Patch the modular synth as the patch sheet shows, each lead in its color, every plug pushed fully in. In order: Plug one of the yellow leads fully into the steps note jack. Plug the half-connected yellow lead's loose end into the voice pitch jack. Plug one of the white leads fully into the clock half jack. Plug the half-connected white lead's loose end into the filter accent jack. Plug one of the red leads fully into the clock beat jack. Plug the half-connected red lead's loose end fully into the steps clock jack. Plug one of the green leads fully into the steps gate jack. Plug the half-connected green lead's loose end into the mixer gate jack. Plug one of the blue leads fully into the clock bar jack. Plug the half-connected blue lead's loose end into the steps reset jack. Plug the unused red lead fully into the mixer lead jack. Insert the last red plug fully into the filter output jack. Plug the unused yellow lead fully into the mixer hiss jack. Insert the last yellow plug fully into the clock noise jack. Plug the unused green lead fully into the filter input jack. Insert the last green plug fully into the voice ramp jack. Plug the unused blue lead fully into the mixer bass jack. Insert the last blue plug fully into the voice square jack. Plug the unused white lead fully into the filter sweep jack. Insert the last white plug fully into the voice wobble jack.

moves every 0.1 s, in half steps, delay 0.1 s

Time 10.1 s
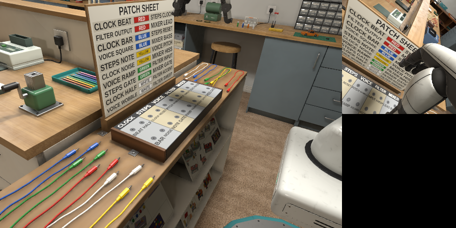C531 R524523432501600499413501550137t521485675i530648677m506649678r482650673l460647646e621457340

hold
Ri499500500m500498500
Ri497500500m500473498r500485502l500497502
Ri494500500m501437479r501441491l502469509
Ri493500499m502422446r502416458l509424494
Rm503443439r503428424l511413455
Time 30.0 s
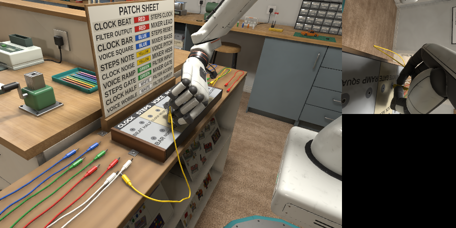C531 R505593395434571475535500406000t524554655i526579657m509564589r485561580l468559572e579468388

R500512500
hold
hold
hold
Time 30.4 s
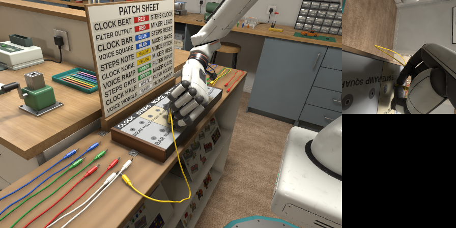C531 R505594395434571475535500406000t524555655i526580657m509564589r485561579l468559572e579469388

R501504501t503510496i502490495
R501500501t500501500i500499500
Rt500499500i500501500
R500500500t500498500i500502500
Rt500497500i500502500
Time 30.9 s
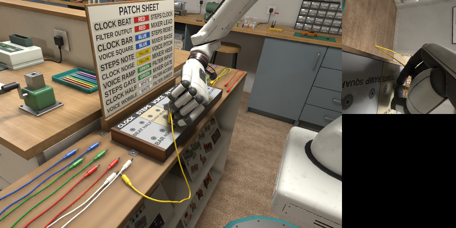C531 R505594395434571475535500406000t524555655i526580657m509564589r485561579l468559572e579469388

Rt500496500i500503500
R501498499t500493500i499507499m500499505r500499502l500499502
Rm500498510r500497508l501497508
Rt501496500i499504500m500498512r500498506l501498505
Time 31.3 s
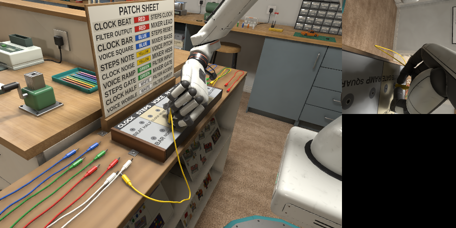C531 R505594395434571475535500406005t524549655i525586657m509563591r485561581l468559573e579469388

Rm500499510r500498509l502497505
R500494497i500499500m500500507r500499507l501499506
R497484494m500500503l501499506
R496478493m500501502
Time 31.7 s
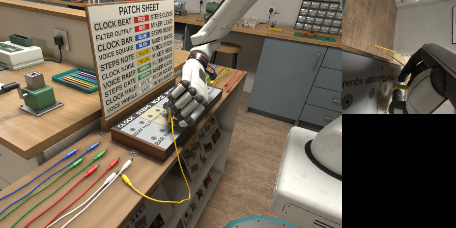C531 R504594395434571475535500406008t524546655i525589657m509561603r486558590l469555580e579469388

R496478493r500499502
R496484496l501500501
R499490499
Rm500500501
